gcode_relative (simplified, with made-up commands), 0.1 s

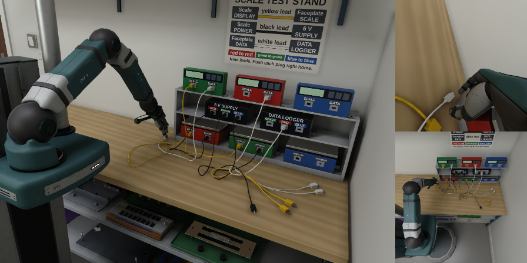R 42 681 40, 32 25 -91, -46 88 8, 22, tips 15 21 124, 15 73 126, 6 44 74. Base. Camera 742 -446 584, -39 84 -37, 89 44 5

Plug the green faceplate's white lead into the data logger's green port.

G91 G1 X-0.7 Y1.1 Z-1.0 A-0.3 B-0.2 C0.4 S21.8
